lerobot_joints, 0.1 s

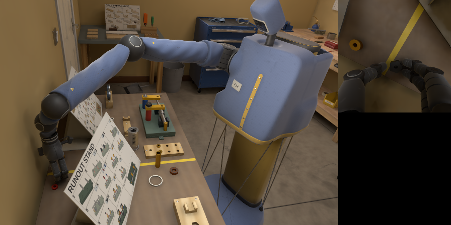R joints 103 10 -131 48 -69 34 36, 1040 -192 22, 0 -1 -100, -7 100 -1, 39, tips 0 -31 177, 15 30 178, -15 30 178. Torso joints 597. Base. Camera 1151 664 845, -53 -66 -53, -81 58 8
{"j1.pos": 102.5, "j2.pos": 10.2, "j3.pos": -130.7, "j4.pos": 47.6, "j5.pos": -68.7, "j6.pos": 34.0, "j7.pos": 35.7, "grip.pos": 25, "thumb_x.pos": 0.0, "thumb_y.pos": -31.2, "thumb_z.pos": 176.7, "index_x.pos": 15.2, "index_y.pos": 29.5, "index_z.pos": 178.1, "middle_x.pos": -15.2, "middle_y.pos": 30.2, "middle_z.pos": 177.9, "t1.pos": 596.5, "forward.pos": 0.0, "left.pos": 0.0, "turn_left.pos": 0.0}

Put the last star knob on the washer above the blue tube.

{"j1.pos": 102.1, "j2.pos": 10.3, "j3.pos": -129.7, "j4.pos": 47.2, "j5.pos": -69.4, "j6.pos": 33.3, "j7.pos": 35.1, "grip.pos": 18, "thumb_x.pos": 0.0, "thumb_y.pos": -23.7, "thumb_z.pos": 176.7, "index_x.pos": 15.2, "index_y.pos": 22.0, "index_z.pos": 178.1, "middle_x.pos": -15.2, "middle_y.pos": 22.2, "middle_z.pos": 177.9, "t1.pos": 597.0, "forward.pos": 0.0, "left.pos": 0.0, "turn_left.pos": 0.0}
